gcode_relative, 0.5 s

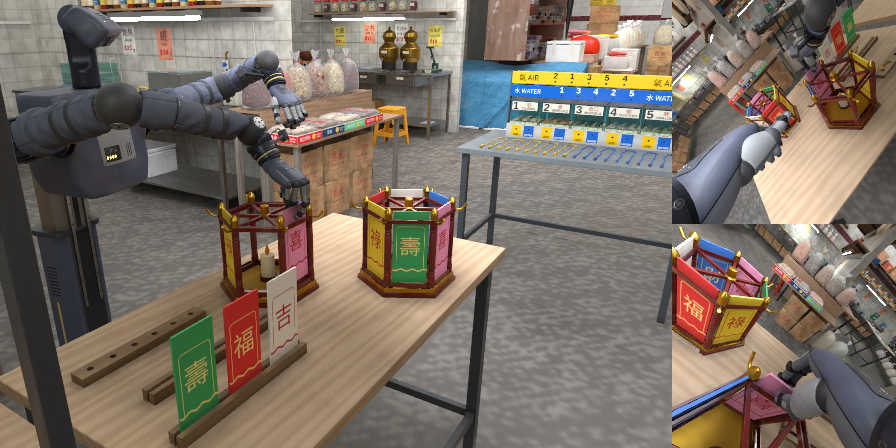R 651 -10 225, 4 -2 -100, 98 -18 4, 0, tips 14 40 124, 24 54 125, 6 54 125, -10 43 55, -22 42 51. L 456 334 351, 0 0 -100, -86 51 0, 0, tips 64 -96 80, 22 -63 93, 5 -64 98, -12 -60 93, -30 -54 80. Base. Camera 1205 -1152 652, -34 87 -34, 93 36 -1

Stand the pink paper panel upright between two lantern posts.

T1 G91 G1 X0.4 Y0.4 Z5.2 A0.0 B0.0 C0.0 S0.2
